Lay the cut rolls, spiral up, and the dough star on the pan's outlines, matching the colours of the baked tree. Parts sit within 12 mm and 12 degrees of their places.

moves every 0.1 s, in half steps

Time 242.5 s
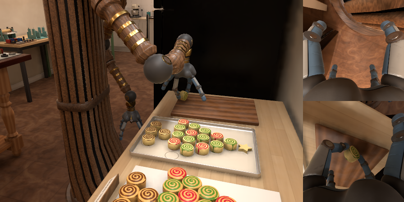C522 R542623574500600500566500575046t500468679i632500668m500533679r367500668e507561477 L463729660499600500437500422195t500610679i610500679m500390679r390500679e414573693

R473498470500542500500i502500499r499500500e453526483
R465498458500560500500r498500499e438530475
R462498451500568500500i501500499e447514462
R458500447500572500500i501500499r499500499e456496451
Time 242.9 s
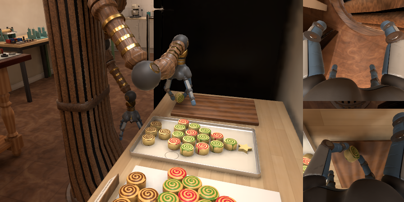C522 R536623566500600500591500541046t500467679i633500667m500533679r367500667e495566471 L463729660499600500437500422195t500610679i610500679m500390679r390500679e414573693

R458500435500572500500e445494445
R460500423499568501500e422504446
R469504412499544501500e420496443
R482508408499518501500e431478435
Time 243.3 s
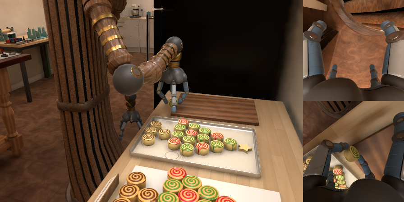C522 R528623549501600500600499495046t500467679i634500666m500533679r365500666e479565458 L463729660499600500437500422195t500610679i610500679m500390679r390500679e414573693

R490516417e446472443
R494522433e457474455
R494522446e465478464
R496518450i501500499e469480469
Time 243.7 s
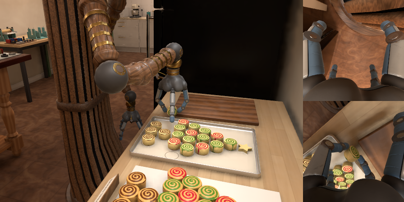C522 R526628532500600500600500493046t500467679i634500666m500533679r365500666e467558446 L463729660499600500437500422195t500610679i610500679m500390679r390500679e414574693

R496504447e468476467
R493486442e467468463
R493462442500494500500e473456457
R493444442500484500500e470458460
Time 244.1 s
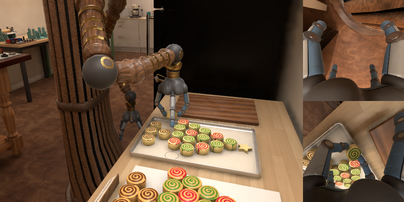C522 R525625521500600500600500495046t500467679i635500666m500533679r365500666e461552439 L463729660499600500437500422195t500610679i610500679m500390679r390500679e414573693

R492454432499458501500e472440450
R489476421497432500500
R490490417497422500500
R489496419497420500500
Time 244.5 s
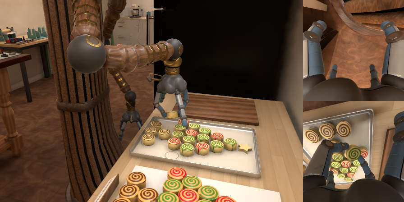C522 R523619504501600499592500539046t500467679i635500666m500533679r365500666e456534427 L463729660499600500437500422195t500610679i610500679m500390679r390500679e414573693

R489498419499420499500
R489498419499420499500
R489496419499418499500
R489496421499418499500
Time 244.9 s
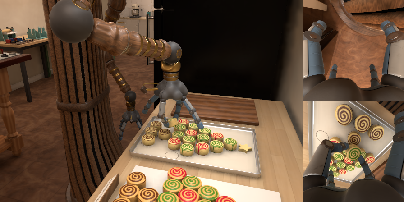C522 R521619485503600499551500586046t500467679i635500666m500533679r365500666e451511418 L463729660499600500437500422195t500610679i610500679m500390679r390500679e414573693

R489498421499422499500
R490498423499424499500
R490500426500424497500
R490502426501426499500
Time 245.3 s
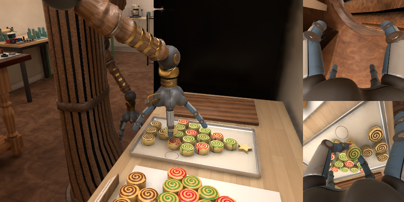C522 R519619468504600501493500600046t500467679i635500666m500533679r365500666e448491415 L463729660499600500437500422195t500610679i610500679m500390679r390500679e414573693

R490510429500428500500
R491518433499432499500
R493530450500448497500e497492500
R496544474500472497500e472550498
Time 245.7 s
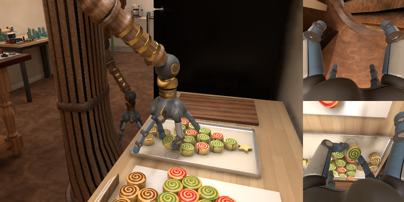C522 R518624453504600503446499584046t500467679i635500666m500533679r365500666e448482415 L463729660499600500437500422195t500610679i610500679m500390679r390500679e414574693

R500546494500488500500e462584499
R508534506e473578503
R511520512e486556505
R508512512
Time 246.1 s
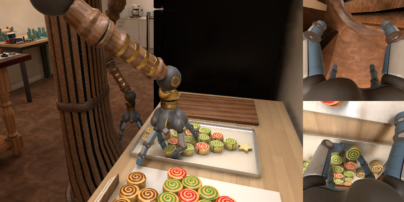C522 R519632453504600504441499581046t500467678i635500666m500533679r365500666e443497415 L463729660499600500437500422195t500610679i610500679m500390679r390500679e414573693

R505506506
R501502504
hold
hold
Rt500501500m500497499
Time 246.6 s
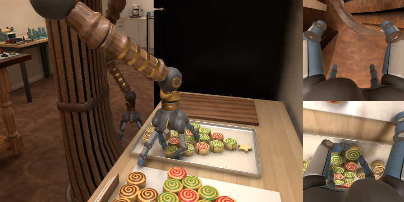C522 R520633454504600504442499581045t500467678i635500666m500532679r365500666e443499416 L463729660499600500437500422195t500610679i610500679m500390679r390500679e414573693

R500496503m500499500
Rt500499500m500501500
R499494501t500499500m500502500
R499478501t500498500m500502500
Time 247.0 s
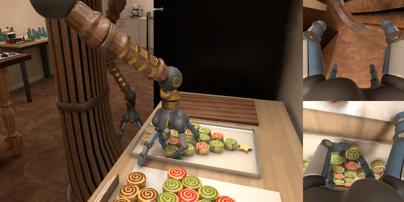C522 R520632454504600504442499581049t500466679i635500666m500534679r365500666e443499416 L463729660499600500437500422195t500610679i610500679m500390679r390500679e414573693

R499456501t500497500m500503500
R501424501
R505398503t500499500i504500497r496500497
R514384504i507500495r493500494
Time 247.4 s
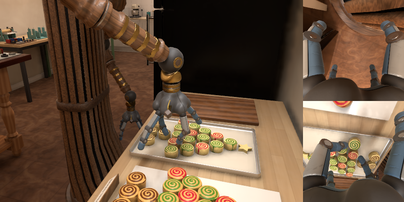C522 R521614453504600503442500581054t500463679i637500664m500536679r364500665e441487415 L463729660499600500437500422195t500610679i610500679m500390679r390500679e414573693

R525382504i507500495r491500493
R544388504i506500496r493500494e525424507
R562400503499500501500i505500496r495500496e542434508
R588428505t500499500e570462509
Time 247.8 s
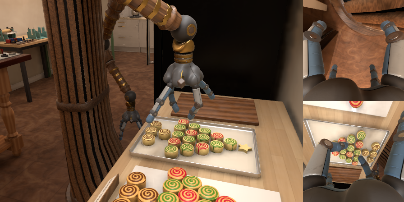C522 R532591454504600502442501581053t500464679i645500659m500537679r355500658e445470416 L463729660499600500437500422195t500610679i610500679m500390679r390500679e414574693

R609456505500500503500e592492509
R620480505500500503500e606510513
R623492505499500501500e608518519
R622498504e608524524
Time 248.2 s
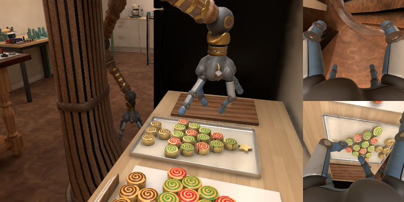C522 R559587454502600502442499581054t500463679i646500658m500537679r354500658e467471419 L463729660499600500437500422195t500610679i610500679m500390679r390500679e414574693

R619496506497500500500e605524530
R610496506496500501500e597522534
R602498506e587526534
R588498505e572522532
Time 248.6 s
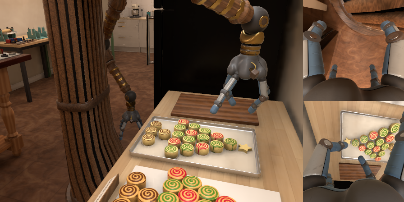C522 R583587455500600501442499581054t500463679i646500658m500537679r354500658e489476426 L463729660499600500437500422195t500610679i610500679m500390679r390500679e414573693

R569498502e558516529
R551496500496500498500
R535496503
R520500504499500499500
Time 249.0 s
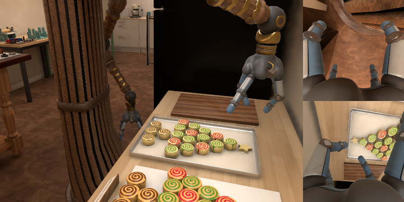C522 R594587455500600500442500581054t500463679i646500658m500537679r354500658e499479431 L463729660499600500437500422195t500610679i610500679m500390679r390500679e414573693

R511498501
R506498500
R500498503
hold
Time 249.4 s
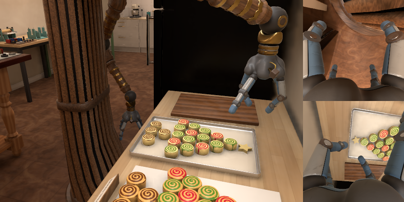C522 R596587455500600500442500581054t500463679i646500658m500537679r354500658e501480432 L463729660499600500437500422195t500610679i610500679m500390679r390500679e414573693

hold
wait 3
R498496504
hold
hold
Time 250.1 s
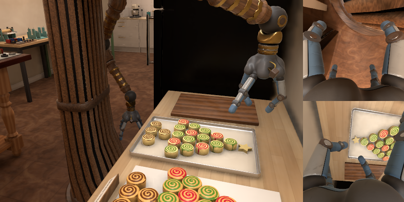C522 R596587455500600500442500581054t500463679i646500658m500537679r354500658e500480432 L463729660499600500437500422195t500610679i610500679m500390679r390500679e414573693

hold
hold
hold
hold
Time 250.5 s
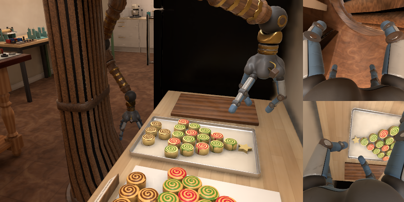C522 R596587455500600500442500581054t500463679i646500658m500537679r354500658e500480432 L463729660499600500437500422195t500610679i610500679m500390679r390500679e414573693

hold
hold
hold
hold
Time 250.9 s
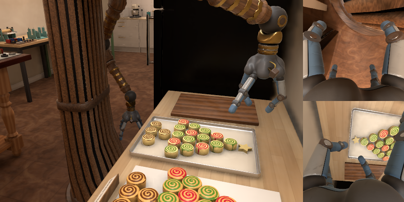C522 R596587455500600500442500581054t500463679i646500658m500537679r354500658e500480432 L463729660499600500437500422195t500610679i610500679m500390679r390500679e414573693

done
